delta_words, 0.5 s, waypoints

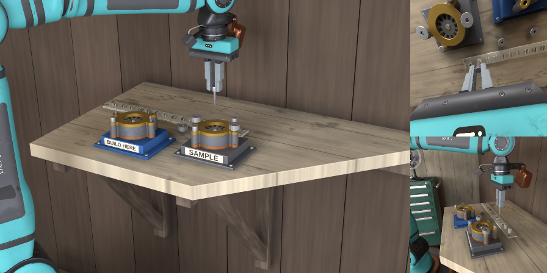R 12 580 1561, 0 100 0, -87 0 50, 12. Camera 712, -1 42 91, 100 2 0

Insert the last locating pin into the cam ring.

R left 133 up 4 near 24 tipaway 0 close 12
